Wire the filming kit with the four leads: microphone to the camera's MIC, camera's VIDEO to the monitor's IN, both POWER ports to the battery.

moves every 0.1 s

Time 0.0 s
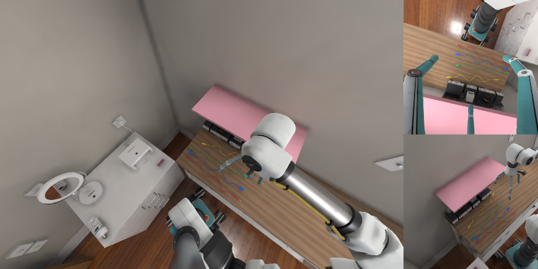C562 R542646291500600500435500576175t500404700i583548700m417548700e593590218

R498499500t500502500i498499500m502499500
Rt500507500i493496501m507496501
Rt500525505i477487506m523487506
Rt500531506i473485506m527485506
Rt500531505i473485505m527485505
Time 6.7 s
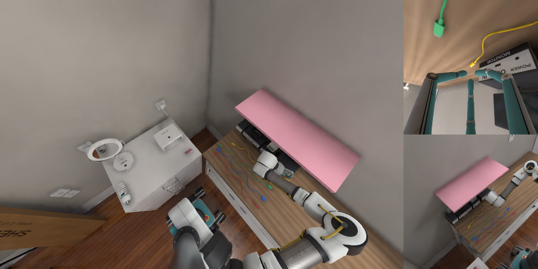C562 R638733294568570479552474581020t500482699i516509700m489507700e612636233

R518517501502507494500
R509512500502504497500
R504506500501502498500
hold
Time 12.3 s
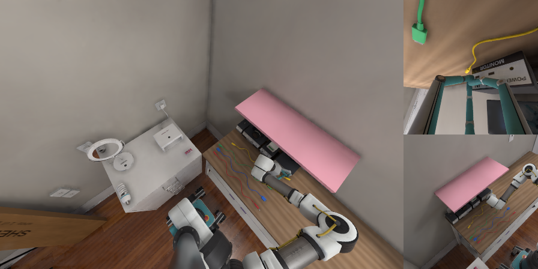C562 R641740298573567487544467584010t500504695i489506689m483505701e614645233

hold
Rt500488505i518497509
Rt500483505i521499509
Ri521501509
hold
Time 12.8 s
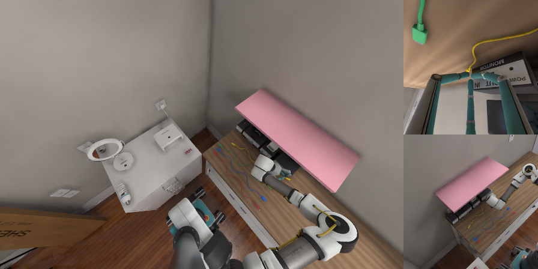C562 R640740298573567488544467584010t500488700i508505698m488507700e614644233

hold
hold
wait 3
R501503500e501508500
R503508500e503515497
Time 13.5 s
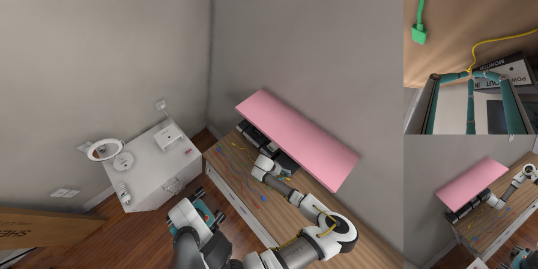C562 R641741298573567488544467584013t500487700i511506699m489507700e614645233

R504513500e504521496
R504515499e504523495
R503513499
R501510499
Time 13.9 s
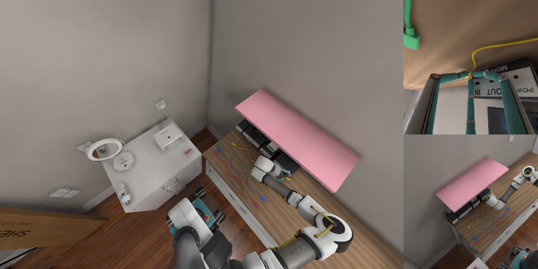C562 R642746298573567487544468584013t500487700i511506699m489507700e615651231

R497506498
R494503495
R490501491
R487499487
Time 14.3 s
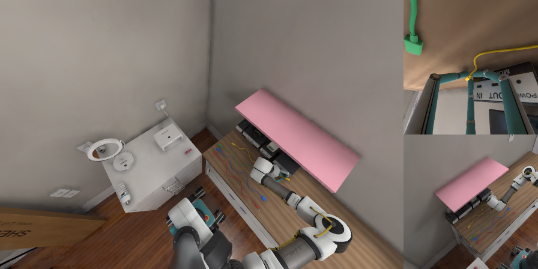C562 R641747296573567488544467584013t500487700i511506699m489507700e615652231

R484499485
R483498484
R484499486
R487498488e501498497
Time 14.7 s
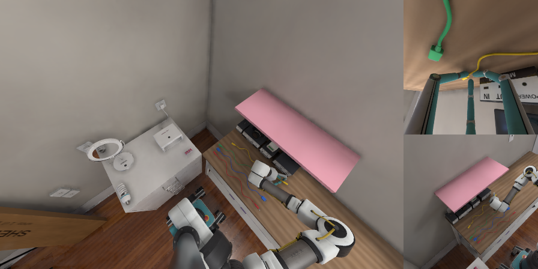C562 R636747292573567488544467584013t500487700i511506699m489507700e616653228

R491494492
R496488496
R501482500499500499500
R505477502
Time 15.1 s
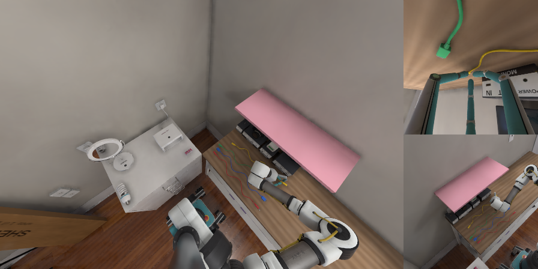C562 R635744290573567488544467584013t500487700i511506699m489507700e616650227

R508478504498500499500
R508481505498500500500
R506488504
hold
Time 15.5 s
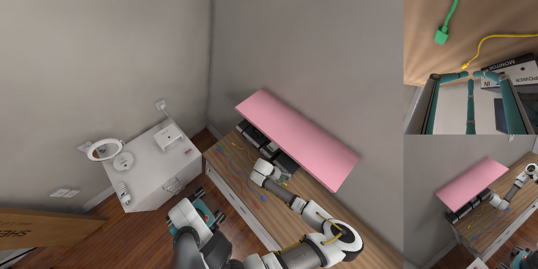C562 R638738291573567486544469584013t500487700i511506699m489507700e616647227

hold
hold
hold
R499498500500504500500
R499497500500509500500
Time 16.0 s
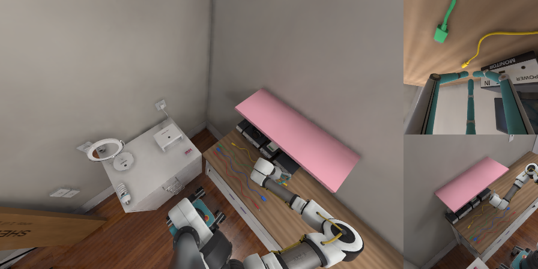C562 R638738291573567485545469584013t500487700i511506699m489507700e616647227

R500497501500515500500
R500497501500519500500e492505521
R500497501500521499500
R499497500500521499500
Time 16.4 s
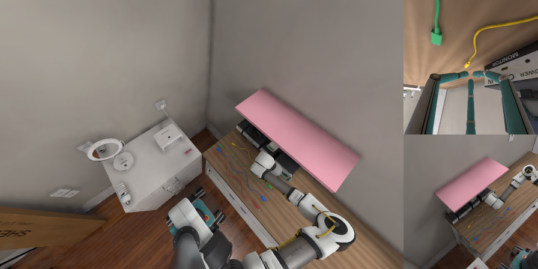C562 R638738291569566471561469573013t500487700i511506699m489507700e614648232

R499498500500522500500
R500499499500521500500
R500500500500519500500
R500501500500516500500e491503518
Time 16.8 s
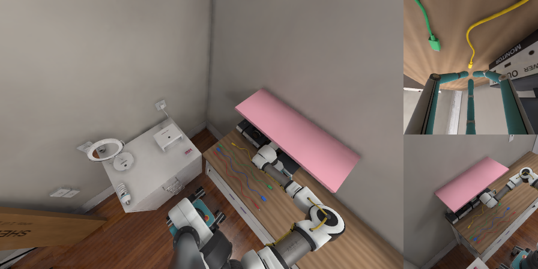C562 R638738289560567456576469557013t500487700i511506699m489507700e611652238

R500500500500513500500e491497517
R500499500500510500500
Re495496509
hold
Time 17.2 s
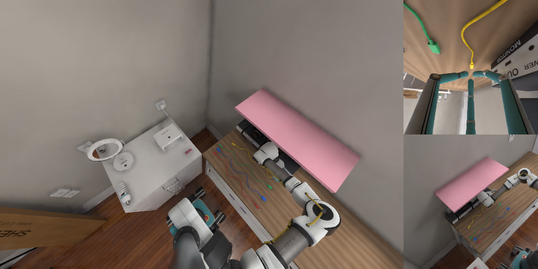C562 R638738289555567449582469548013t500487700i511506699m489507700e609651242

hold
hold
hold
R502503498
R505508496
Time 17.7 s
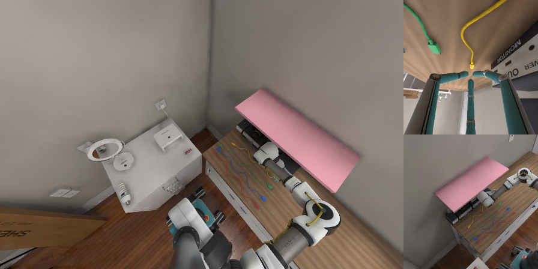C562 R638738289555567449582469548013t500487700i511506699m489507700e609650243

R507514494500501500500
R507517494
R505517496
R502515497
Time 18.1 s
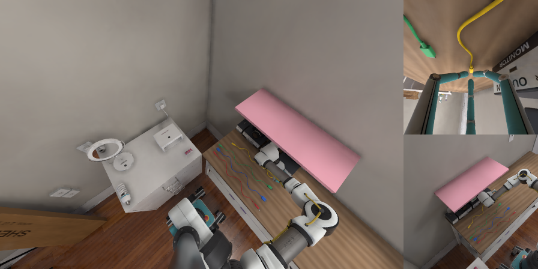C562 R641743287554567449583469547013t500487700i511506699m489507700e609653242

R500512499
R499509499
R499505500
R499502500
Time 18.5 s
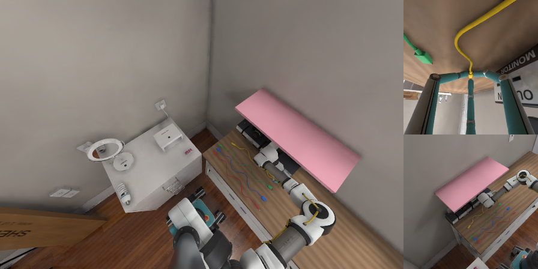C562 R641747287554567449583469547014t500487700i511507699m489507700e609656242

Rt500500499i501500500
hold
Rt500500499i502499501
Rt500501499i503499501
